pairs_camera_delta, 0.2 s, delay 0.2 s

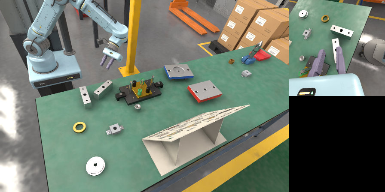R -224 -172 893, -48 88 -5, -86 -45 26, 31. Camera 765, 13 -66 -74

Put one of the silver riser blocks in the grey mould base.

position x=-2 y=+7 z=+8 rotation rx=+0.0 ry=+0.0 rz=+0.1 grip=+6
